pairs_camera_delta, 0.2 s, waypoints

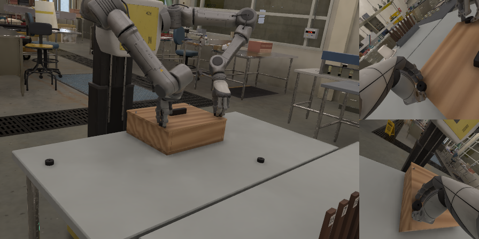R -68 8 1307, -10 94 32, -29 -34 90, 35, tips 14 25 135, 25 76 135, 7 76 135, -11 43 71. L 174 -34 1522, -11 96 27, -30 -29 91, 35, tips 14 -25 134, 26 -76 136, 7 -76 136, -10 -43 71. Base. Camera 529, 10 -95 -30

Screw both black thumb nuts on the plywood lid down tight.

R: position x=+2 y=+0 z=+1 rotation rx=+2.8 ry=-27.3 rz=-7.9 grip=+1 thumb thumb_x=+0 thumb_y=-1 thumb_z=+0 index index_x=+0 index_y=+1 index_z=+0 ring ring_x=+0 ring_y=+0 ring_z=+0 | L: position x=-1 y=+0 z=+1 rotation rx=+2.7 ry=-26.6 rz=-9.1 grip=+1 thumb thumb_x=+0 thumb_y=+0 thumb_z=+0 index index_x=+0 index_y=-1 index_z=+0 ring ring_x=+0 ring_y=+0 ring_z=+0 | base forward=+0 left=+0 turn_left=+0.0
